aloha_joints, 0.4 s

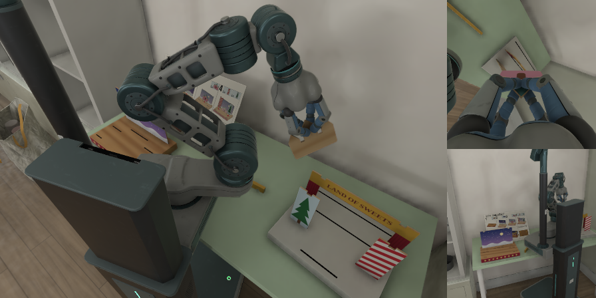R joints 73 0 -57 127 -13 83 46, 183 -318 394, 16 -43 -89, -30 -88 37, 6, tips 0 -11 157, 11 0 157, 0 14 156, -14 0 157. Torso joints 572. Base. Camera -351 -286 809, 67 23 -71, 33 -94 0
[1.274, -0.006, -0.994, 2.219, -0.220, 1.442, 0.799, 0.04, 0.000, -0.011, 0.157, 0.011, 0.000, 0.157, 0.000, 0.014, 0.156, -0.014, 0.000, 0.157, 0.572, 0.000, 0.000, 0.000]

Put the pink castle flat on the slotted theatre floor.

[1.032, -0.185, -1.014, 2.135, -0.189, 1.544, 0.881, 0.00, 0.000, 0.000, 0.151, -0.007, 0.000, 0.147, 0.000, -0.001, 0.147, 0.004, 0.000, 0.147, 0.572, 0.000, 0.000, 0.000]
